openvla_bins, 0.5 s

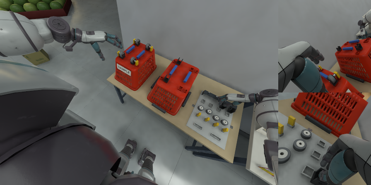R 730 101 806, -1 52 86, -81 -50 30, 12, tips 21 42 153, 30 74 154, 6 74 154. L -179 -260 595, 40 32 86, -85 49 21, 119, tips 21 14 152, 30 -130 154, 6 -130 154. Base. Camera 809, 0 -49 -87

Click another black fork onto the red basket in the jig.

128 129 129 128 126 129 16 128 128 128 128 125 128 128 124 128 128 128 128 128 128 128 255 128 128 128 128 128 128 128 128 128 128 128 128
